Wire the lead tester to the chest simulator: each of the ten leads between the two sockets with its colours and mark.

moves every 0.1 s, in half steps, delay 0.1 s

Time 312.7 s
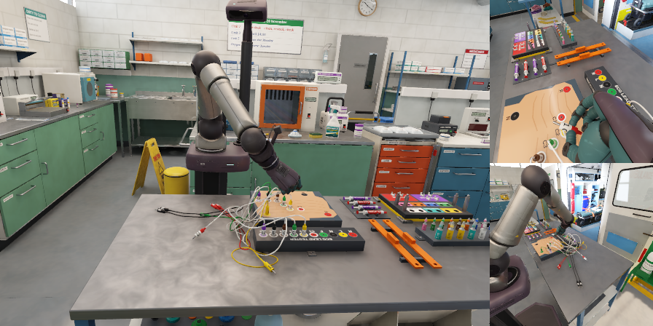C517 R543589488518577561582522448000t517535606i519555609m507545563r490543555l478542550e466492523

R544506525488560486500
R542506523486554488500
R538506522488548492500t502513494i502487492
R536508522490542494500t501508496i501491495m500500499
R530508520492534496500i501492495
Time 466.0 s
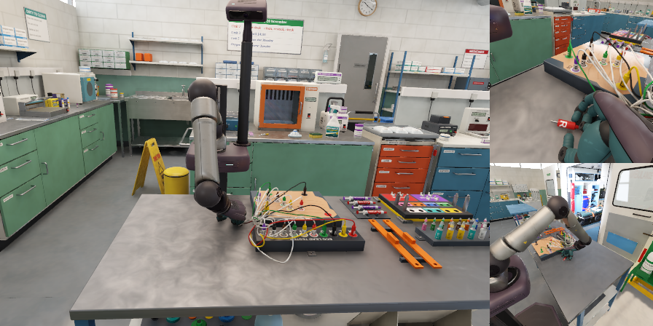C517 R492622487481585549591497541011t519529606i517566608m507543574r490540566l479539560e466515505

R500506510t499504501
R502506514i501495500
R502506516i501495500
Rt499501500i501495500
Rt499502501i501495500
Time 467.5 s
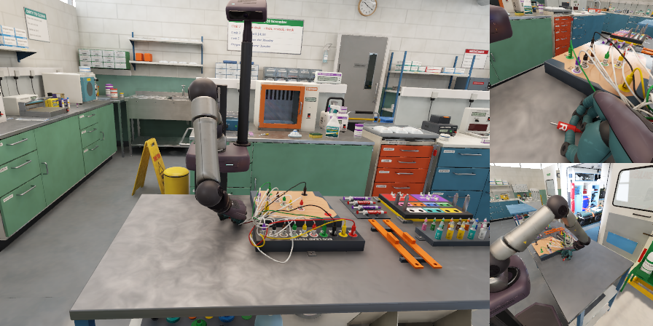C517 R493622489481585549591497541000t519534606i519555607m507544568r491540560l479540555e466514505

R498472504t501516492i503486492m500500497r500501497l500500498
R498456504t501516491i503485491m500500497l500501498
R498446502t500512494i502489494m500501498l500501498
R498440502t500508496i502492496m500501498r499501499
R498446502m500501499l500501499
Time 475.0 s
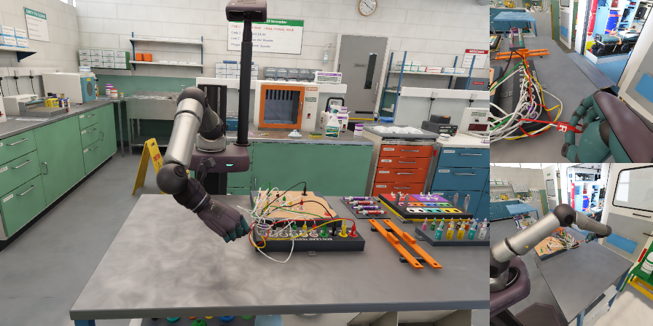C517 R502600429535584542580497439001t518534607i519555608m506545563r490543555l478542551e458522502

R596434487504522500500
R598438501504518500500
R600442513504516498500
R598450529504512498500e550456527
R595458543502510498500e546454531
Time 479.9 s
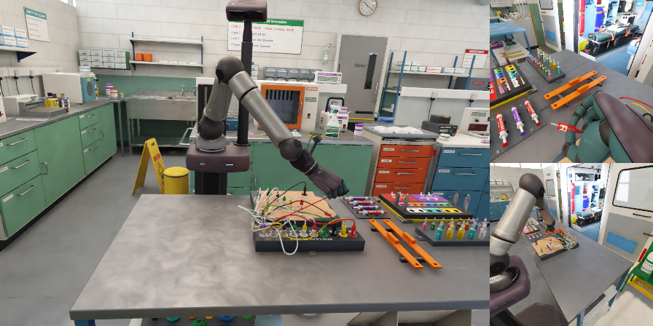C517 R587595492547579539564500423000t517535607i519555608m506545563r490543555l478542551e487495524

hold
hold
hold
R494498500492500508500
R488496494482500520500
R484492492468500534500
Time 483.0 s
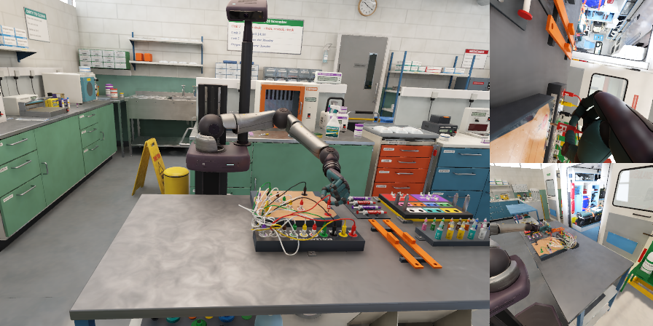C517 R577601482438550440566493425000t518535607i519555608m506545563r490543555l478542551e548550608

R498510500
R498508500
R498508502
R498506502
hold
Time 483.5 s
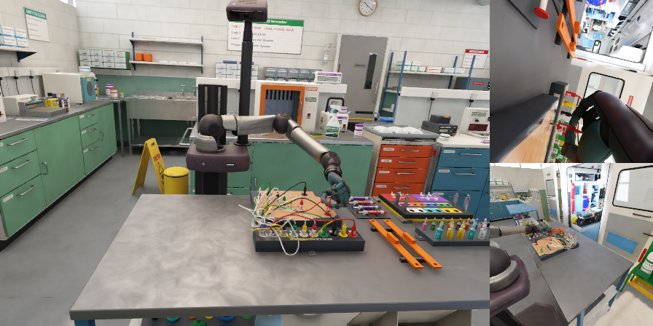C517 R577603482435546439565493425000t518535607i519555608m506545563r490543555l478542551e549554608

hold
hold
R498502504t502512494i502489493
R498506506t502513493i502488492
R498508506
R496510504t502516492i503486491
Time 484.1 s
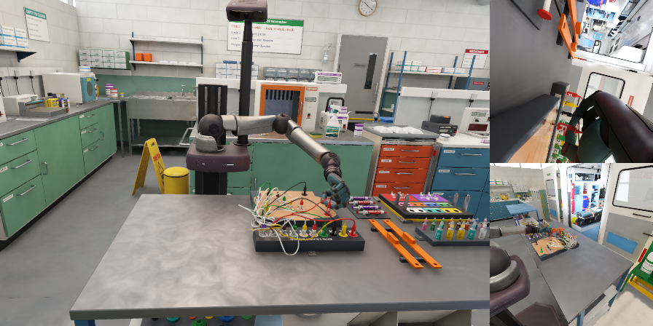C517 R577604482435546439565493425000t518535607i519555608m506545563r490543555l478542551e549555608

R496514504504500496500t502518490i503484489
R494518504506498494500t503520488i503481487
R496516504506498492500t504522486i505480484
R496520504506500492500t504524484i505478482
R498522504506500494500t505524484i506477481
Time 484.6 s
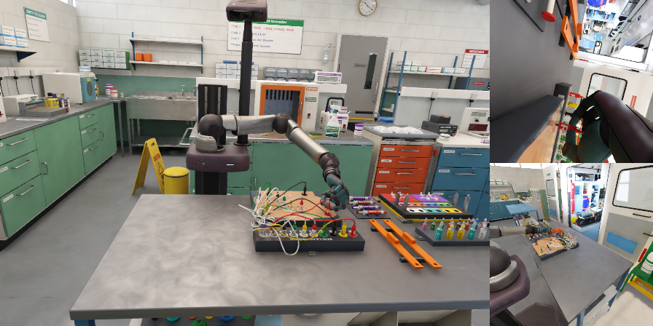C517 R577606482437549440566492425000t517536606i519555609m506545563r490543555l478542551e549554608

R498524504
R496522504t506524483
hold
hold
R498506502t505523485i505478483
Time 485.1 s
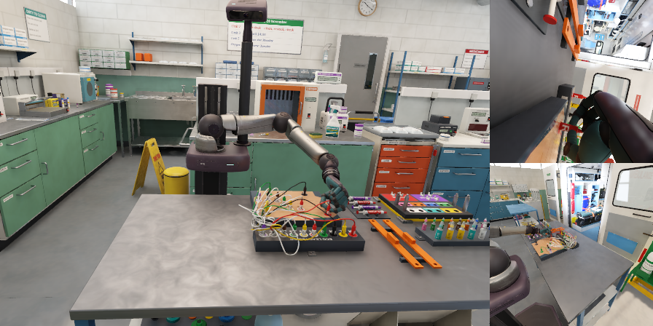C517 R577608482438552441566492425000t515536606i518556609m506545563r490543555l478542551e549553607

R500500500t505519489i505481487m500501499
R500496500t504514492i503485490r500501500l500501499
R500492500t503510495i502489493
Rt503509495i502491494
Rt502507496i501492495l501500500
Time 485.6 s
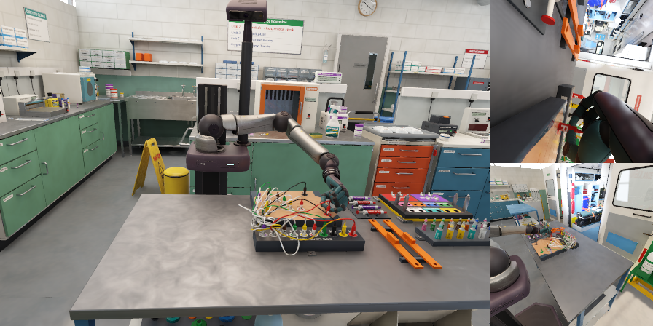C517 R577607482438552441566493425000t516535607i519555609m506546562r490544555l477542550e549552607

Ri501494496m500500501
Rt501506497i501495497
R498496502r500499500
Rt501505498i501496498m500499501r500499501l501499501
Rm500499502r500499502l501499502e502480488
Re502458478
Rt500505498m500500502r500499502e500444474
Rl500499501e500440466
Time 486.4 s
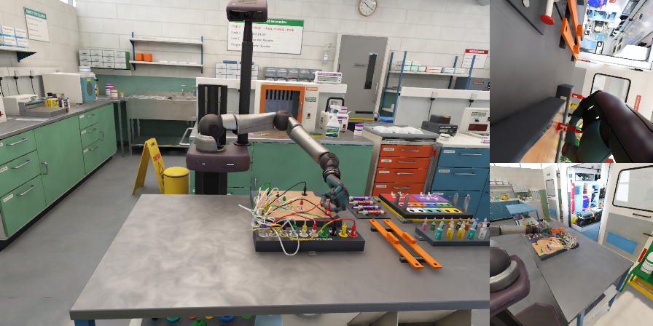C517 R577607482438552441566493425001t517534607i519555609m506545564r490543557l479541552e549549606

Rm500500502e498440462
Re495440458
Rr500500501l500500501e493442456
Ri500496498e493444452
Re491444446
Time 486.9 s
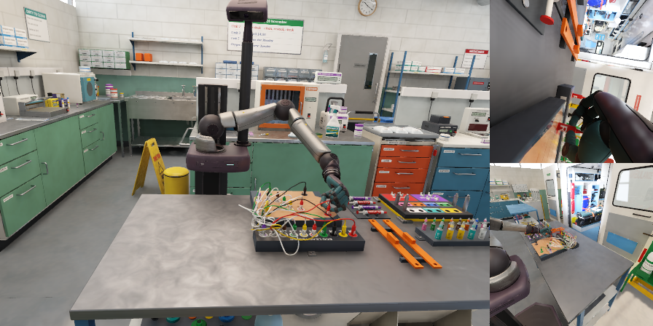C517 R577607482438552441566493425001t517534607i519556609m506545566r490542559l478540553e548535598

Re487444442
Re485448436
R496498500e483450432
Re481454428
Rt500504498i501497498e479458426
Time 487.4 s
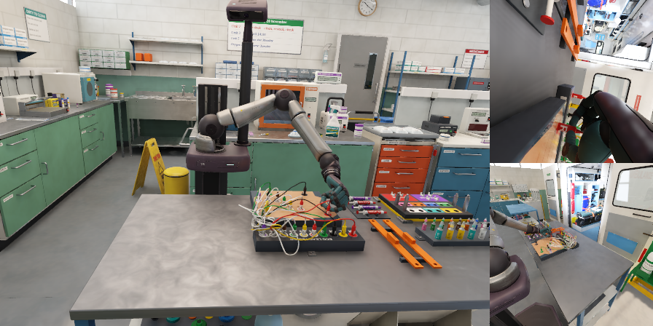C517 R577607482438552441566493425001t517534607i518556609m506545566r490542559l478541554e545523586

R498494502t500502499i500499499e483472442
R500490504t500499500i500501500e490484468
R508478512t500497500i499503500
R518462522t500495501i500505500
R514436532502502498500t500492500i499510499m500500502r500500502l500500502
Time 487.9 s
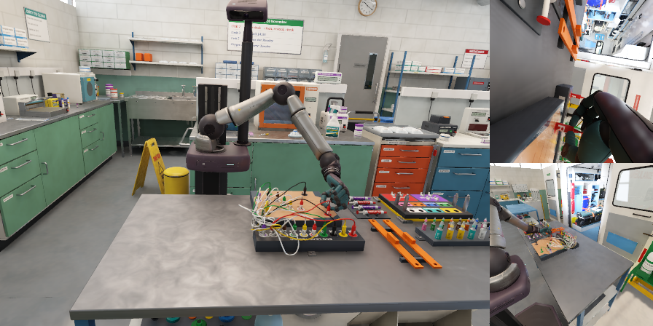C517 R578605483438552441566493425003t517533607i518557609m506545566r490542559l478541554e542516576

R503412540506506498500t500496499i499508499r500500503l501499504
R469406552512510494500t500499499i499504499m500500505r500501503
R435414565516514492500m500499505r500500502l501499503
R411426571518516490500m500499505r500500502l500500502
R407432573518518488500l500500502
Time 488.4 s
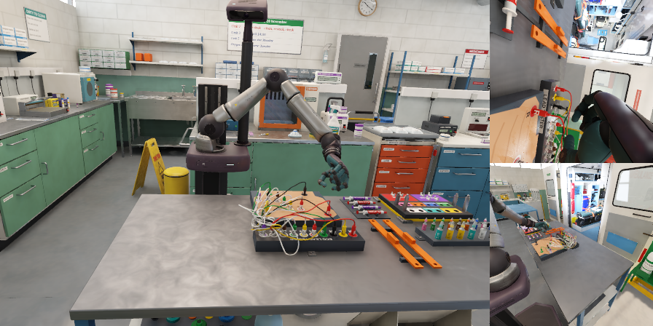C517 R573587494437559449561496421012t517528606i517566608m506544572r490542563l479539558e528496581

R415442565516516490500r499499502
R427450557512512494500e416438503
R443462545506508496500r500499501e434456499
R454470535r500499501
R472482522
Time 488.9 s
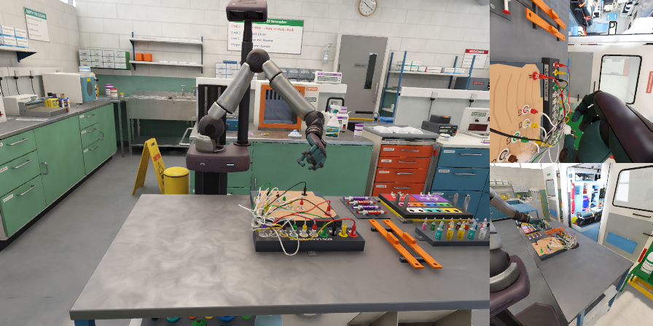C517 R557576506437567460553500415011t517528606i517566608m506543574r490541565l479539560e512484582

R486492512
hold
hold
hold
hold
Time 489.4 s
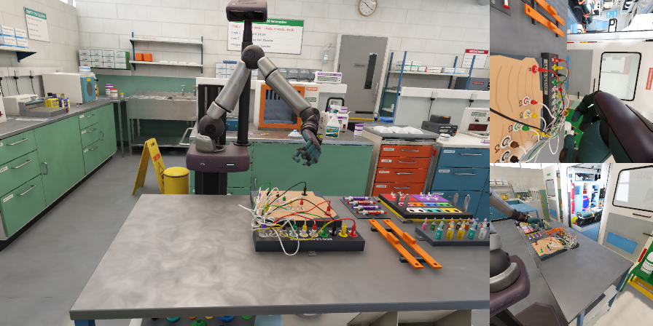C517 R554574508437567461552500415011t517528606i517566608m506543574r490540566l479539560e508481583

hold
hold
hold
hold
hold
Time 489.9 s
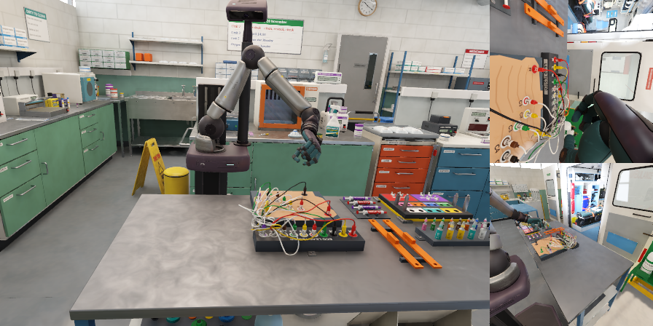C517 R554574508437567461552500415011t517528606i517566608m506543574r490540566l479539560e508481583

done
